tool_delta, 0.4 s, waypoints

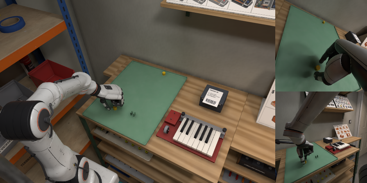R -210 882 763, -2 100 0, 88 2 47, 21, tips 21 37 177, 21 96 179, 9 62 106, -14 57 94, -30 56 85. Base. Camera 1801, -6 71 70, 100 9 0

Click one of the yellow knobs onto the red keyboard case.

R499502512501500500499t500500500i500500500m500499500r500500499l500500500 B500500500
